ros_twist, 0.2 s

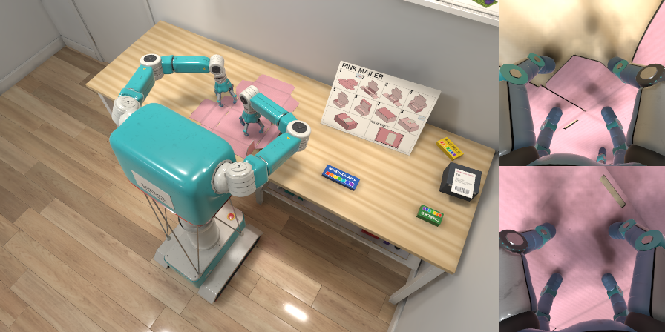R 439 -41 15, 0 0 -100, -100 -7 0, 76, tips 0 -44 123, 45 0 123, 0 44 123, -44 0 123. L 517 168 18, 1 -14 -99, 100 7 0, 75, tips 0 44 123, 45 0 122, 0 -44 123, -44 0 124. Base. Camera -380 -684 1322, 41 34 -84, 58 -82 -5

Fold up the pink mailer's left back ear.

right_twist: {linear: {x: 0.000, y: 0.000, z: -0.015}, angular: {x: 0.00, y: 0.00, z: 0.00}}
right_gripper: {position: 0.076}
right_thumb: {thumb_x: 0.000, thumb_y: 0.000, thumb_z: 0.000}
right_index: {index_x: 0.000, index_y: 0.000, index_z: 0.000}
right_middle: {middle_x: 0.000, middle_y: 0.000, middle_z: 0.000}
right_ring: {ring_x: 0.000, ring_y: 0.000, ring_z: 0.000}
left_twist: {linear: {x: 0.022, y: -0.047, z: 0.010}, angular: {x: 0.00, y: 0.00, z: 0.00}}
left_gripper: {position: 0.076}
left_thumb: {thumb_x: 0.000, thumb_y: 0.000, thumb_z: 0.000}
left_index: {index_x: 0.005, index_y: 0.000, index_z: 0.001}
left_middle: {middle_x: 0.000, middle_y: 0.000, middle_z: 0.000}
left_ring: {ring_x: 0.000, ring_y: 0.000, ring_z: 0.000}
cmd_vel: {linear: {x: 0.000, y: 0.000}, angular: {z: 0.00}}
